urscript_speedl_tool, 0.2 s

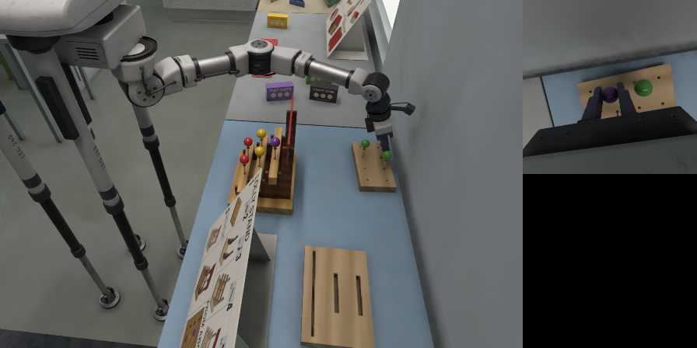R 391 772 885, 34 94 -2, -5 0 -100, 26. Base. Camera 856, -1 71 70, 100 1 0

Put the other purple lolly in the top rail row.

speedl(in_tool([0.000, 0.000, 0.000, 0.00, 0.01, 0.00]), a=5)
rq_move(255)
set_base([0.000, 0.000, 0.00])
